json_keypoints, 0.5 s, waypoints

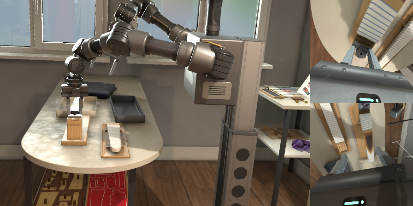R 537 -139 310, 33 9 -94, 93 11 34, 86. L 635 37 146, 0 1 -100, -95 -31 0, 40. Base. Camera 384 1603 614, -6 -97 -25, -100 5 6
{"right": {"points": [497.7, -149.6, 423.1, 487.8, -144.4, 292.4, 586.9, -133.0, 328.3]}, "left": {"points": [635.6, 35.9, 265.8, 606.9, 27.5, 145.8, 663.6, 45.6, 145.8]}, "base": [0.0, 0.0, 0.000]}

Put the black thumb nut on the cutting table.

{"right": {"points": [497.4, -149.3, 422.8, 487.6, -144.2, 292.0, 586.7, -132.8, 328.1]}, "left": {"points": [635.4, 35.7, 265.9, 615.6, 43.6, 145.9, 655.6, 29.5, 145.9]}, "base": [-0.2, 0.0, 0.000]}
